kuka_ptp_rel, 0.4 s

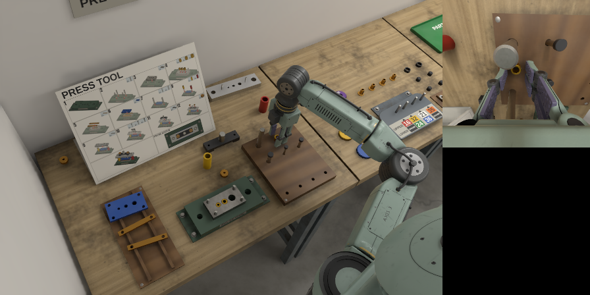R joints 80 102 -82 92 102 -98 -67, 675 -288 908, 0 0 -100, -99 15 0, 35. Torso joints 601. Base. Camera 250 397 1931, 40 -41 -82, -65 -76 6

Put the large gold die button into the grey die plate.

PTP_REL {A1 -0.05, A2 0.00, A3 -0.03, A4 -0.05, A5 -0.01, A6 -0.01, A7 -0.02}
GRIP(0.0)
